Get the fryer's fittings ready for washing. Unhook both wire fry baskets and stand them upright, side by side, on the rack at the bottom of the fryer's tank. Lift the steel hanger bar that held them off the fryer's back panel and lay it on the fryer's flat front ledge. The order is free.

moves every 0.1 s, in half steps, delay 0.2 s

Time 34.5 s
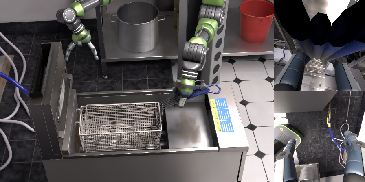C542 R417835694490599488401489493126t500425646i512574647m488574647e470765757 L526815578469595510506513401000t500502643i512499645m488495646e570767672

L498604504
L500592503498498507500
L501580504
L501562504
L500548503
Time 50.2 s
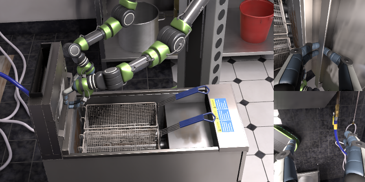C542 R417886695490599488401489493126t500425646i512574647m488574647e470815757 L415822596438578499422438498004t500514643i512493645m488493645e527786657

L507484502498500501500
L507486502
L505484503
L505484503
hold
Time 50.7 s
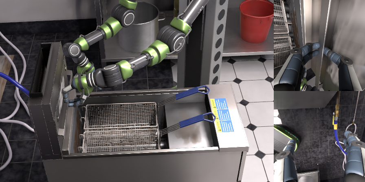C542 R417886695490599488401489493126t500425646i512574647m488574647e470815757 L415820596439579499421439498004t500514643i512493645m488493645e527786657

L507490502
L510494502
L514496501
L514496501
L514496501
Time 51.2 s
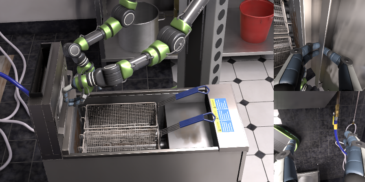C542 R417886695490599488401489493126t500425646i512574647m488574647e470815757 L415819596439579499421439498003t500514643i512494645m488494645e527786657

L513496503
hold
hold
hold
L504490502
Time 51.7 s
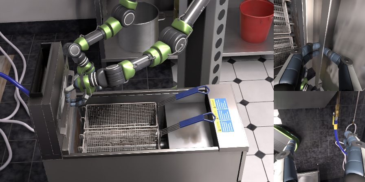C542 R417886695490599488401489493126t500425646i512574647m488574647e470815757 L417820596439579499421439498003t500514643i512494645m488494645e528788657

hold
L507490502
L513492503
L521492504i500513494
L532492505
L542492504
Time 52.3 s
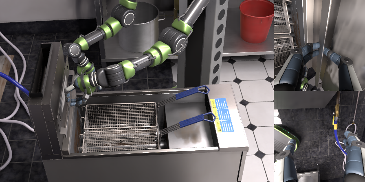C542 R417886695490599488401489493126t500425646i512574647m488574647e470815757 L418819596439579499421439498003t500514644i512494645m488494645e529789658

L549490504
L551480502
L549466504
L538464502
L525472503
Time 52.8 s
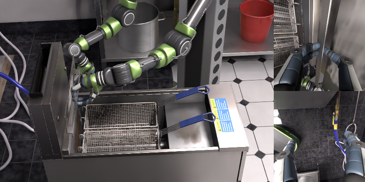C542 R417886695490599488401489493126t500425646i512574647m488574647e470815757 L426818596438579499421438498003t500514644i512494645m488494645e535796660

hold
hold
hold
hold
R501494502
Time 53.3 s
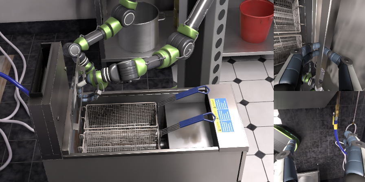C542 R417886695490599488401489493126t500425646i512574647m488574647e470815757 L430814596439579499421439498003t500514644i512494645m488494645e537797660

R501490502e496490495 Le497488497
R501482502e496482495 Le497482497
R501476502e496474495 Le499474498
R501468502e496466495 L503496503e500470500
R503462503e496462495 Le500464500
R503458503e496456495 L503496503e500458500
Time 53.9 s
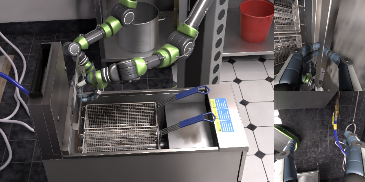C542 R417883695490599488401489493126t500425646i512574647m488574647e470812757 L430814596439579499421439498003t500514644i512494645m488494645e537794660

R504454502e496450495 Le500454500
R503450500e496446495 Le500450500
R503446500e496444495 Le499446498
R501442502e495444497 Le499444498
R501442502e495444497 Le497442497
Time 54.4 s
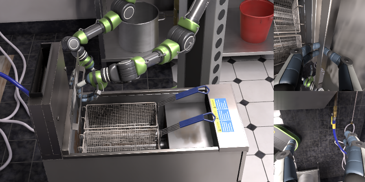C542 R417874695490599488401489493126t500425646i512574647m488574647e470802757 L430814596439579499421439498003t500514644i512494645m488494645e538785661

R501442502e495444497 Le496440495
R503444503e496444495 Le495438494
R503444503e495442497 Le494436492
R503448503e495442497 Le492434491
R501452502e493448495 Le492438491
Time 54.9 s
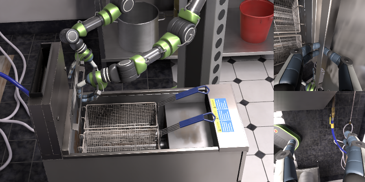C542 R417862695490599488401489493126t500425646i512574647m488574647e470791757 L430814596439579499421439498003t500514644i512494645m488494645e537774661

R501458502e493454495 Le492444491
R501462502e496462495 L504492502e492452491
R501468502e496468495 Le492458491
R501476502e496474495
R503484503e496482495 Lt500483491i500512494m500513494
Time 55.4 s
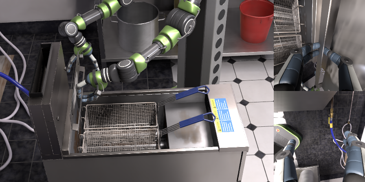C542 R417853695490599488401489493126t500425646i512574647m488574647e470782757 L430815596439579499421439498003t500514644i512494645m488494645e536764660

R503490503
hold
hold
L505492503
L513490503
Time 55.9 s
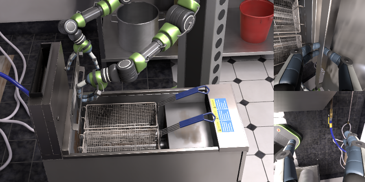C542 R417851695490599488401489493126t500425646i512574647m488574647e470780757 L430814596439579499421439498003t500514643i512494645m488494645e536761659

L524490504499500498500
L547486503499502493500
L569484503498502488500
L592482502499502486500
L608482502499502483500
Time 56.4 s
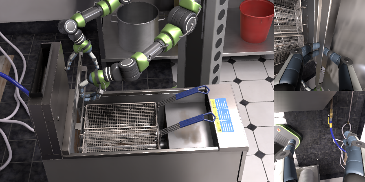C542 R417851695490599488401489493126t500425646i512574647m488574647e470780757 L436813596441581499419441499003t500514643i512494645m488494645e540766662

L619482504499500477500
L626480503500500474500
L629480503500498472500
L633478502500498472500
L636480502499498470500
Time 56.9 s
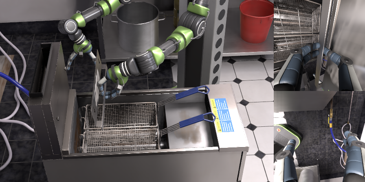C542 R417851695490599488401489493126t500425646i512574647m488574647e470780757 L460811596455589498411455500003t500514643i512494645m488494645e552775668

L639478503499498470500
L640478504498496468500
L640478504499496467500
L642480506499496467500
R501498502 L639480505498496468500
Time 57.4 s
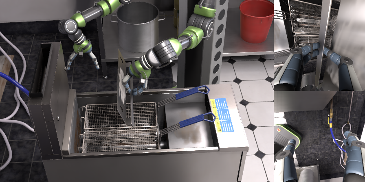C542 R417851695490599488401489493126t500425646i512574647m488574647e470780757 L489808597476597496403476498003t500514643i512494645m488494645e561780672

L640482504496498470500t500482491i500511495
L640482504496498470500
L642484506496498470500
L640486507496498470500
L638492508497498471500
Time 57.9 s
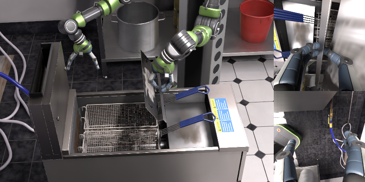C542 R417851695490599488401489493126t500425646i512574647m488574647e469780757 L518805597498600494400498496003t500514643i512494645m488494645e568783675

L638494508497498471500
L640500510499498470500
L640504510498498468500
L638510508499498467500
L637518510501498466500
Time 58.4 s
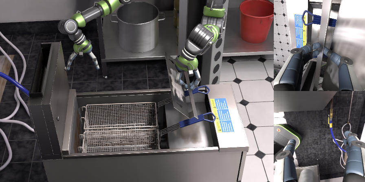C542 R417851695490599488401489493126t500425646i512574647m488574647e469780757 L548805598520598492402519493003t500514643i512494645m488494645e575786679

L634526509503498466500
L631536509505500465500
L627546507508500465500
L622554507509500464500
L610564505512500461500
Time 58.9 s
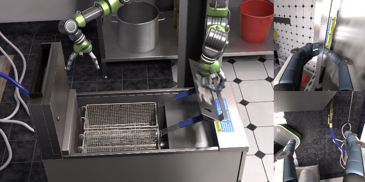C542 R417851695490599488401489493126t500425646i512574647m488574647e469780757 L577811600544590494410543493003t500514644i512494645m488494645e579787683

L596570504512502461500
L571572504510502461500
L544570503507502464500
L513566503505502465500
L493564504503500469500i500510496
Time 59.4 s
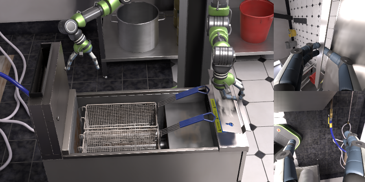C542 R417851694490599488401489493126t500425646i512574647m488574647e469780757 L596826600567574501426567497003t500514644i512494645m488494645e581788686

L481560502500500472500
L480554504498500476500
L484540503500502484500
L490526503
L494514502500500500500
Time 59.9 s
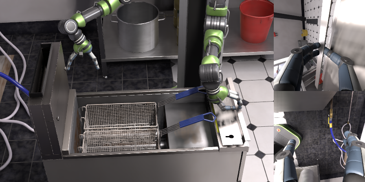C542 R417851694490599488401489493126t500425646i512574647m488574647e469780757 L594838601581558502442581499003t500515644i512495645m488495645e578788685

L497506503
L498502501
Lt500481490m500511495
hold
hold
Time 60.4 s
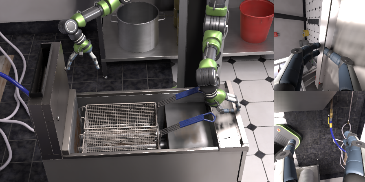C542 R417851695490599488401489493126t500425646i512574647m488574647e469780757 L594841600581558502442581499003t500515644i512495645m488495645e577787684

L500500503t500490496i500505499m500506498
Lt500501500i500501500m500501500
L503500503t500502500i500499500m500499500
Lt500503500i500497500m500497500
L503502503t500502500i500496500m500496500
hold
Lt500502500
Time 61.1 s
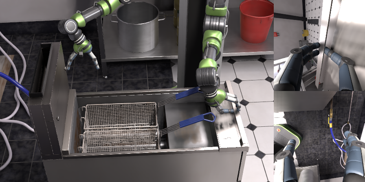C542 R417851695490599488401489493126t500425646i512574647m488574647e469780757 L594840600581558502442581499008t500517644i512492645m488492645e577787684

Lt500503500
hold
L503502503500500497500t500503500
Lt500503500
L504502502t500503500
L504502502t500503500
L505500503t500503500
L500500503
L490502503
L477496503
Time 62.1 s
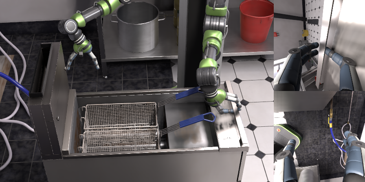C542 R417851695490599488401489493126t500425646i512574647m488574647e469780757 L594840600581558502442581498012t500520643i512490645m488490645e577787684

R501498502 L467488507t500502501
L462474510500500500500t500509502i500490501m500489501
L465456513500500503500t500510502i500489501
L471442516500500513500t500507501i500489501m500489501
L486430514499500527500t500499500
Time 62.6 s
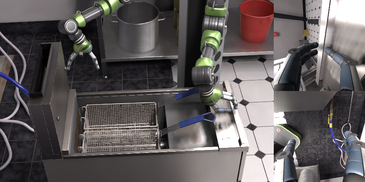C542 R417851694490599488401489493126t500425646i512574647m488574647e469780757 L588837601581558502442581499025t500526645i512484646m488484646e576787684

L496424511499500540500t500495500
L503424510498500545500
L505434509500500541500i500499500
L504450507500500531500
L504466505501500520500
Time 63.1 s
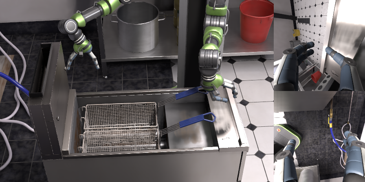C542 R417850695490599488401489493126t500425646i512574647m488574647e469780757 L585823603564577501423564498029t500524645i512478647m488478647e579788686

hold
L501492502
hold
hold
hold
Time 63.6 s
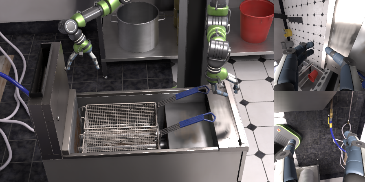C542 R417851695490599488401489493126t500425646i512574647m488574647e469780756 L585819604557582501418557498029t500524645i512478647m488478647e580788686

hold
L500500503
hold
hold
L503500503
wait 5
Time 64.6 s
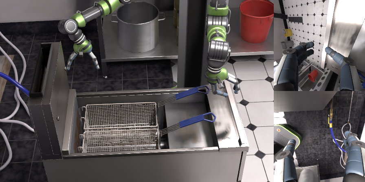C542 R417851695490599488401489493126t500425646i512574647m488574647e469780757 L586819604557582501418557498029t500524645i512478647m488478647e580788686

hold
hold
hold
hold
hold
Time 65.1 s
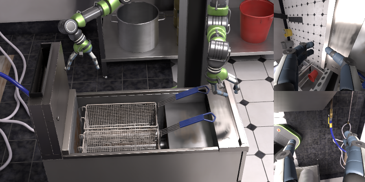C542 R417851695490599488401489493126t500425646i512574647m488574647e469780757 L586819604557582501418557498029t500524645i512478647m488478647e580788686

done
